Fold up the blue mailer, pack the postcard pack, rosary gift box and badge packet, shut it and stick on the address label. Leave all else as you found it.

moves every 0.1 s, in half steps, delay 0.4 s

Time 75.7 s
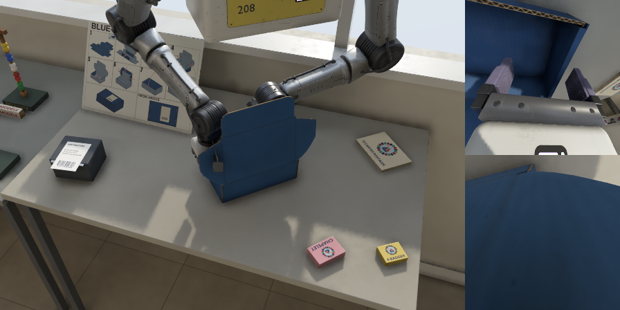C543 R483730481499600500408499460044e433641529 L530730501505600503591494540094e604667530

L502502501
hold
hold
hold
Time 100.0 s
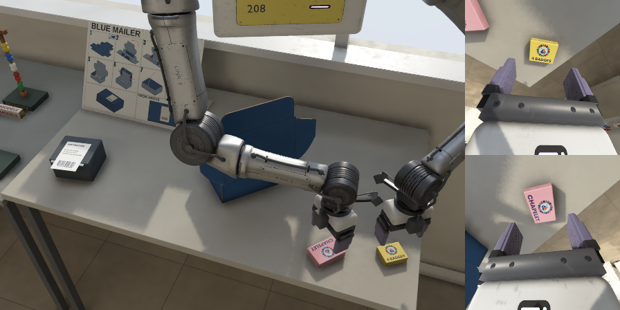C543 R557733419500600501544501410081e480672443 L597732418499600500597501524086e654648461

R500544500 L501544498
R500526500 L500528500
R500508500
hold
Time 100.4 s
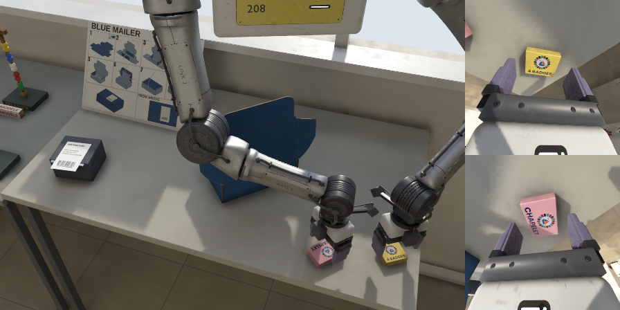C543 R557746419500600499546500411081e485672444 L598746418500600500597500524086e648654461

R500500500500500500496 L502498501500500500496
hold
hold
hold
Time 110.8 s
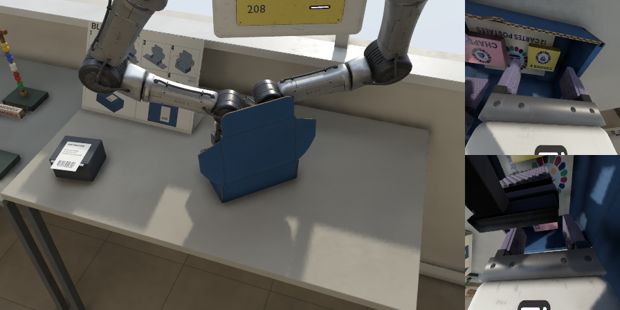C543 R496731490501600500540499409066e418660496 L522731502499600500592501540071e601669513

hold
hold
hold
R501496498 L500496500
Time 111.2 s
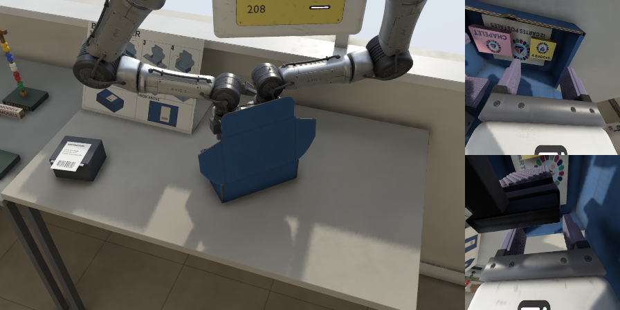C543 R496723491500600500540499409066e416658497 L522723502500600500592500540071e602668515

R501486498e500488494 L500486500e500484500
R500470500e500470494 L500470500e501468498
R499456502e501458498 L500458500e500458500
R499448502e499458502 L500450500e501458502
R500454500e499460502 L500452500e499458502
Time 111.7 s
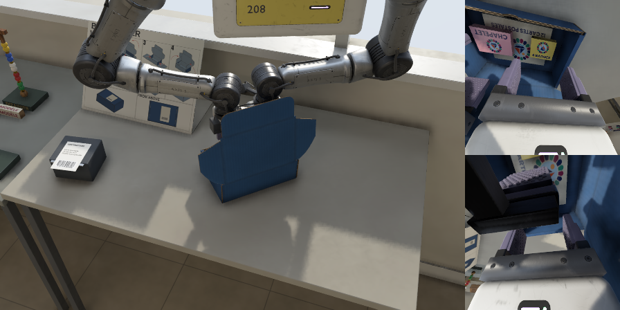C543 R496722491500600500540499408066e416657497 L522722502500600500592500540071e602667516

R500460500e500460500 L500458500e499460502
R500462500e501462498 L500462500e500460500
R500462500e500462500 L500462500e500460500
R500462500e502462501 L500462500e500460500
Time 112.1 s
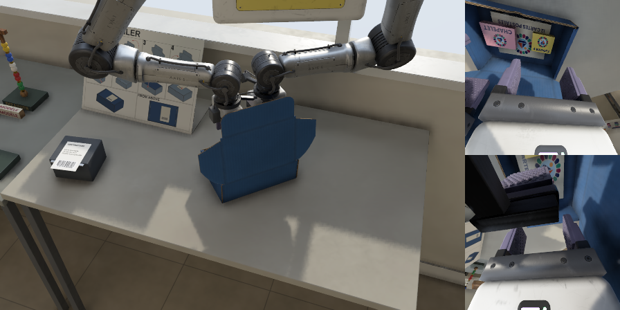C543 R496711491500600500540499409066e416648497 L521711502499600500592500540071e602657516

R500462500e502462501 L500462500e501460498
R500470500e502462499 L500470500e499462496
R500484500e502472499 L500484500e499472496
hold
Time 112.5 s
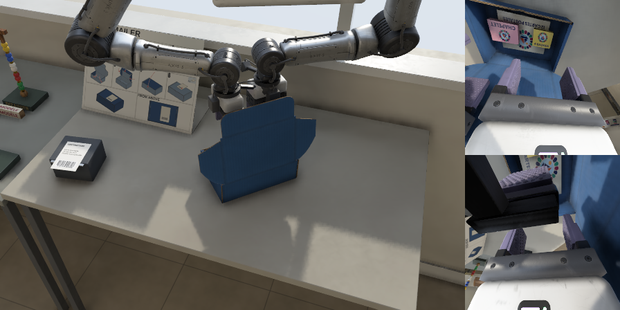C543 R496703491500600500540499408066e416639497 L521703502500600500592500540071e602649516

hold
hold
hold
R500498500
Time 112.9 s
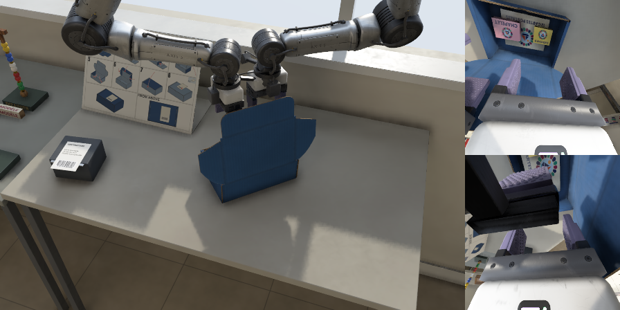C543 R496699491500600500540499408066e416633496 L522699502500600500592500540071e602643515

B499497500
B495487500
B490473499
B485460499
B482452499
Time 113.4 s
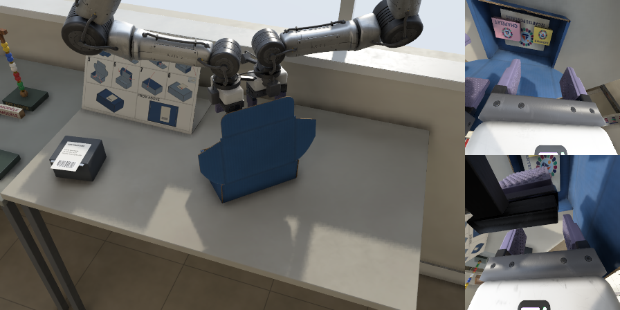C543 R496698491500600500540499408066e416633496 L521699502500600500592500540071e601643515

B480446499
B479445498
B480448498
B483454499
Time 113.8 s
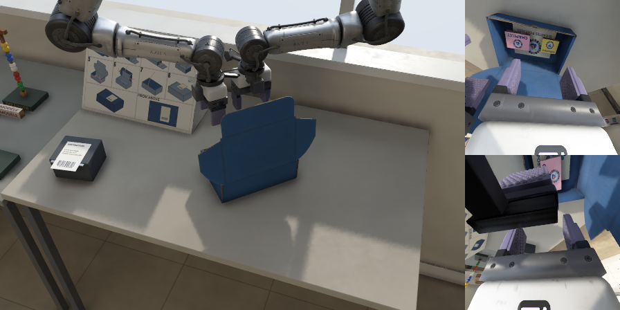C543 R480698497500600500540500408066e400633502 L505699508499600500592500539071e586643521

B486462500
B490473500
B495486499
L505500497
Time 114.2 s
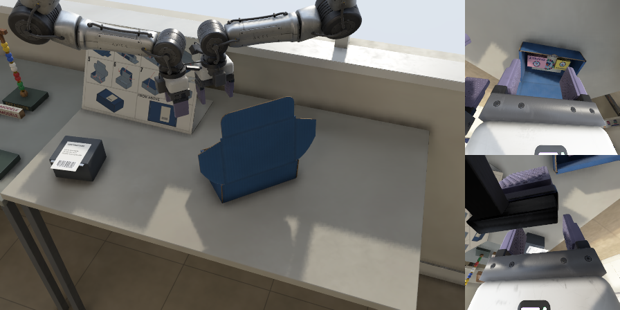C543 R456698505500600500540500408066e377633511 L482699517499600500592500539071e563643529

hold
hold
hold
hold
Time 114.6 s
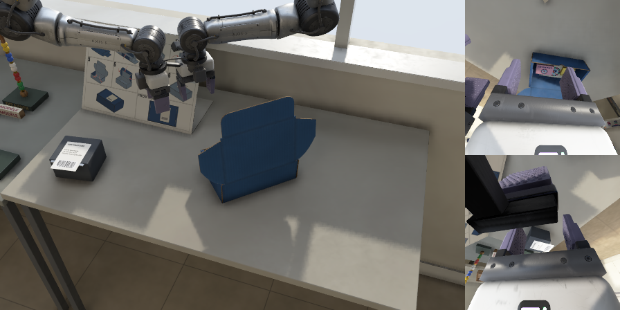C543 R448698508500600500540499408066e369633514 L474699519500600500592500539071e555643531

hold
L546492498496522499469
L594484497494544498500
L617482495492552498500e614482457
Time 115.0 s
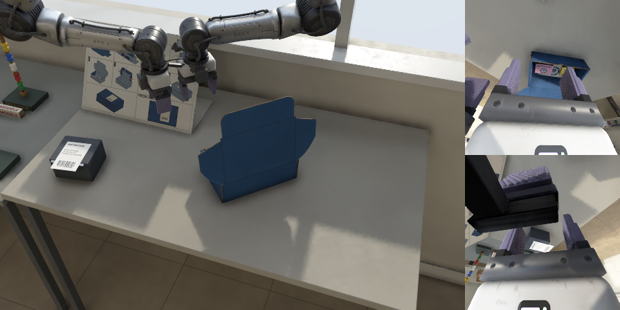C543 R449698508500600500540499408066e369633514 L475699519500600500592500539071e555643531

L611480496492554498500e612476451
L605480494493552496500e605466453
L608482497493552496500e605456455
L608482497492552498500e603446454
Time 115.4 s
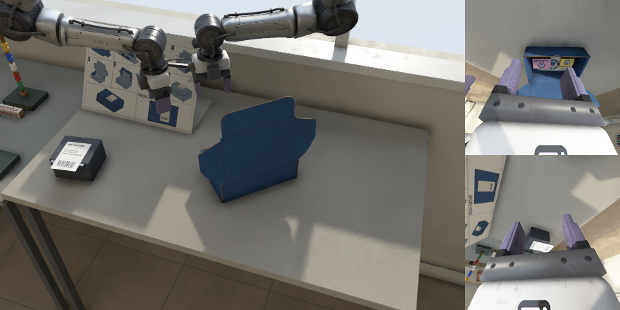C543 R449698508501600500540499408066e369633514 L491696519500600496599501513071e572641526

L607482495492550498500e599438453
L607482495493552496500
L607482493493552496500
L604482482494554498500
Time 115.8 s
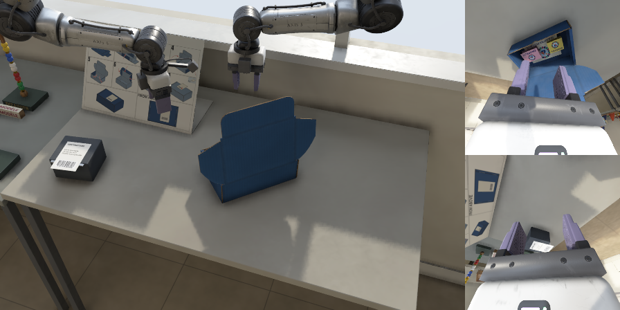C543 R449698508500600500540499408066e369633514 L515691518499600490596499473040e595631516

L598486464492556498500
L580492438492556498500
L560500421492554498500
L537528421494542498500
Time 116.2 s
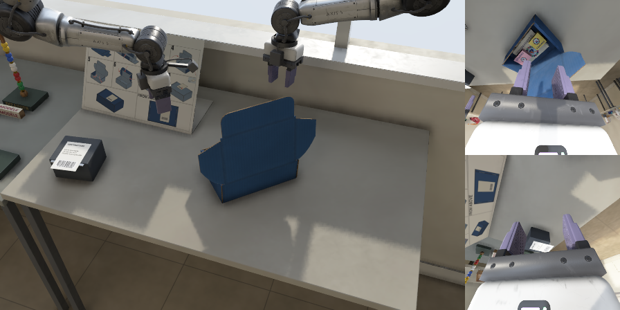C543 R449698508500600500540499408066e369633514 L538687515496599486578494437040e615613506

L520552437496528499500e499504463
L507540465498514499500
hold
hold
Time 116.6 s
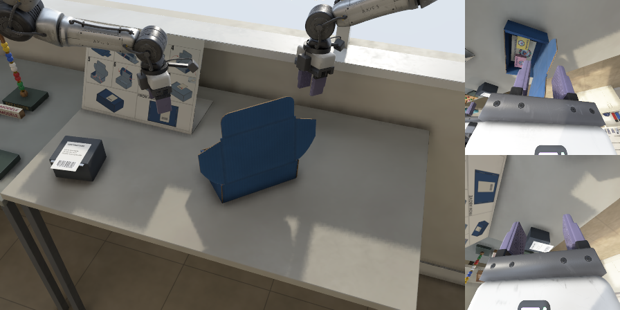C543 R449698508501600499540499408066e369633514 L552689500491598483548489413040e624600495

hold
hold
R503500497501500498500
R511500488499500496500
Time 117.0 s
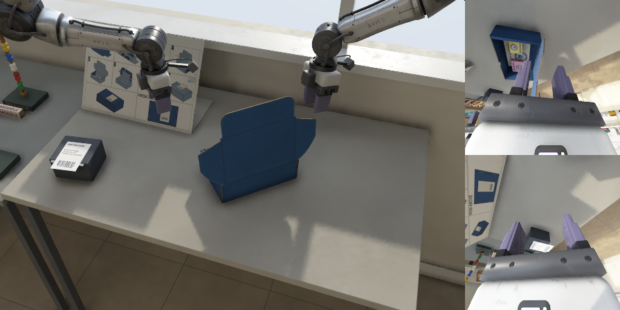C543 R449698508500600500540499408066e369633514 L553694496490598483542489410040e624601492

R522498479501502490500e502510476
R533496469500502484500e502514459
R540492457501500482500e505514450
R548488450502500478500e507516442
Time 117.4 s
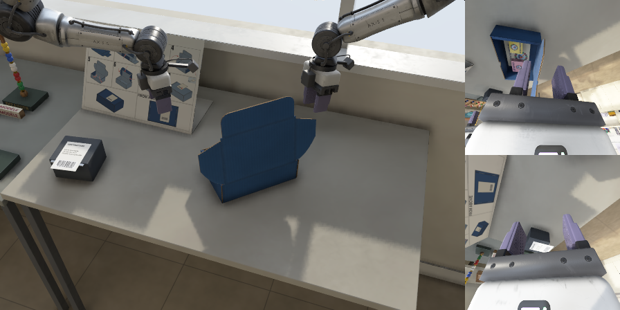C543 R450698507502600499540499408066e370634514 L553694496490598483542488410040e624601492

R553484446501502473500e507514432
R556476442503500472500e508512421
R559468441504498470500e508510415
R559464441504498470500e509506409
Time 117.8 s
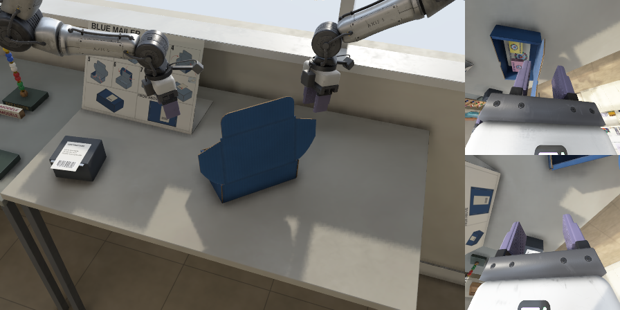C543 R459697498516599500538494408066e371637503 L553694496490598483542488410040e624601492

R553460446506496470500e510498407
R549456449507494473500e507490409
R543454455508496475500e509486411
R537454462508496477500e507484417
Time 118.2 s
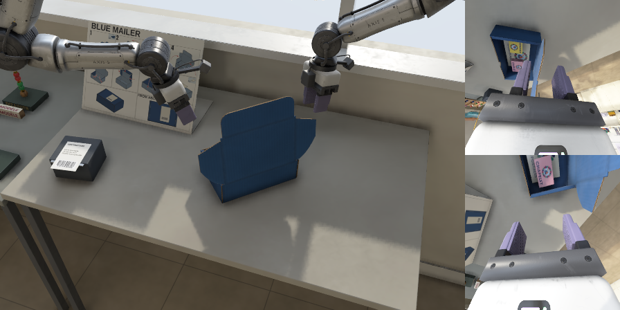C543 R471690485537593502536487408066e373639485 L553694496490598483542488410040e624601492

R531456467507494481500e507480425
R524462473508494484500e507478434 L500500500
R518468478507496487500e504478443
R513474483504496491500e503482455
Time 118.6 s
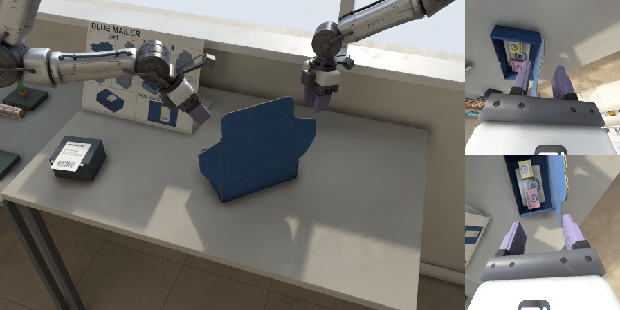C543 R481680475554584509537485408066e375636465 L553694496490598483542488410040e624601492

R509480488504498493500e502486469
R505488495
R501494498
L500500500
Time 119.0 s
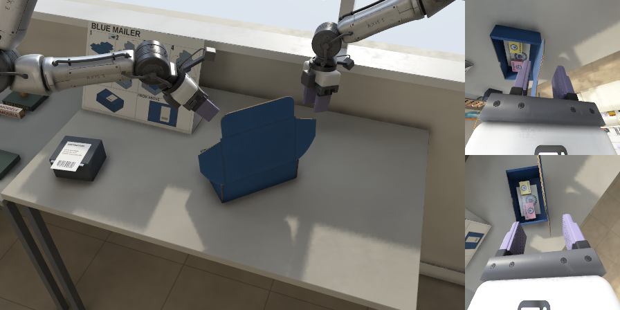C543 R485673470562577515539486409066e376632453 L553694496490598483542488410040e624601492

R500500500500498500500
hold
R502502501500500500479
R512516503 L498516499498502499500
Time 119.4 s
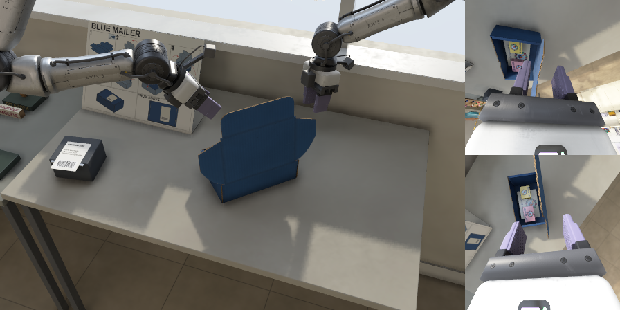C543 R486671469563576516539486409066e376631451 L553694496490598483542488410040e624601492

R527536509 L496536499494504498460
R536546513 L497554495
R538546514 L498564491
R539550510498500499460 L499550489
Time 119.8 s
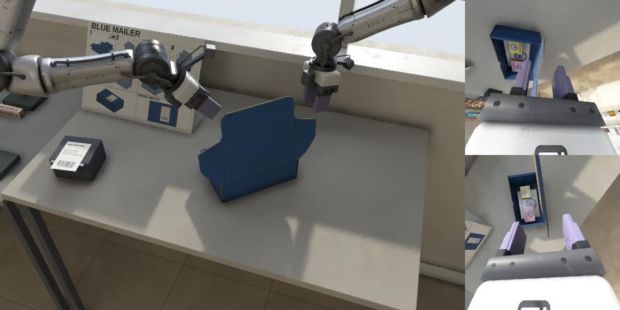C543 R487672470563576516539486409066e377632451 L553695495490598482542488410040e623602492

R543554511499500498460 L500526494
R535540509500500500461 L502508499501500498500
R519520505 L500502500
R504508501500500500500
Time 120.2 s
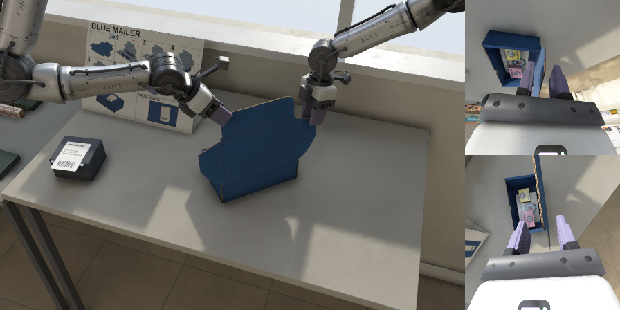C543 R495683472563576516540486409039e386638454 L552707494491598480540486410020e619610492

hold
R497500503491500496500
R497502505478500490500
R496504509463500484500
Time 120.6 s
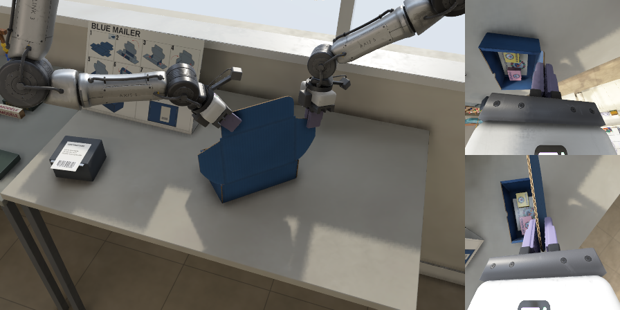C543 R501689474563576516540486409003e391641455 L553708494491598481540486410003e618611492

R495506511452500479500
R495508513444500475500
R497508512441500474500
R497510510444500475500
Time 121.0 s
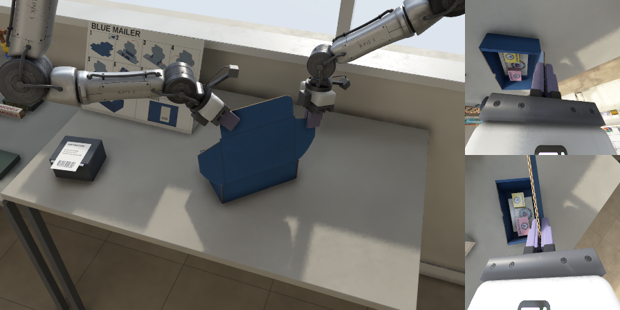C543 R500689475569573504538469413003e388642463 L552708494492598480540485410002e618611492

R500510508448500476500
R499506504470500488527
R502498501507500504500
R505492489531500514500
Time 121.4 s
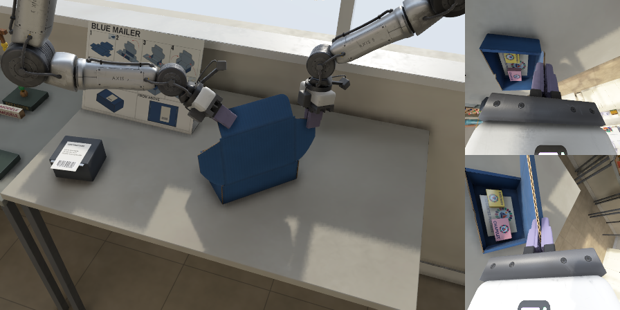C543 R499691477581555477528430434003e382644487 L553708494492598480540485410003e618611492

R503492488539500518500
R498490493537500516500
R491484496535500515500
R472470495528500513500
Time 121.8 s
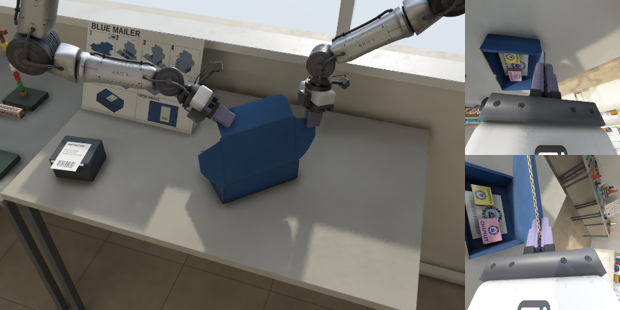C543 R499691477581554477529430435003e383644487 L553708494492598480540485410003e618611492

R447454497516502510500e456470464
R436464494510506519510e458472479
R448498478507514535500e488488482
R461524467509518546500
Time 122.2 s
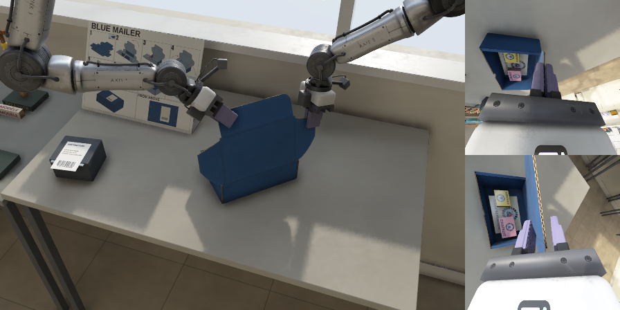C543 R496687476574567492535452420030e382642471 L553708494492598481540485410002e618611492

R468534463510520548500
R468540463510520550500
R468540463510520550500
R479542470506516539500
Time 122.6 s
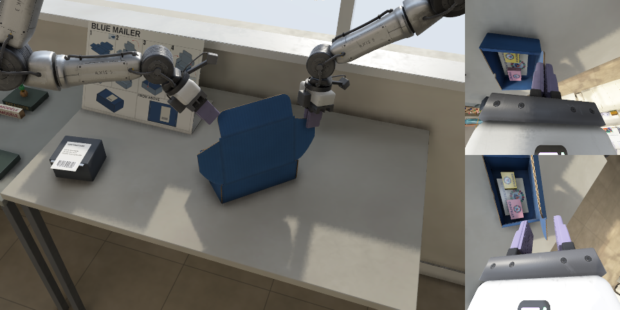C543 R484685472555583492537467413040e378639467 L552708494492598481540486410002e618611492

R494548482
R506558493501502504460
R510566494
R510556494
